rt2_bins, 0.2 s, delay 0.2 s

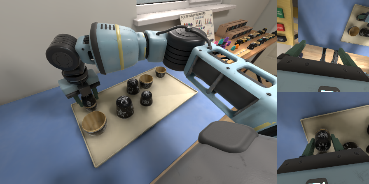R 606 -39 65, 11 1 -99, 9 -100 0, 52. L 445 221 325, 0 0 -100, 0 -100 0, 110. Base. Head -34 45. Camera 255 -45 397, 59 -39 -71, -56 -83 0

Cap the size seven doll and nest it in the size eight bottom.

0 131 128 126 128 135 128 161 128 128 128 128 128 128 0 128 128 128 128 128
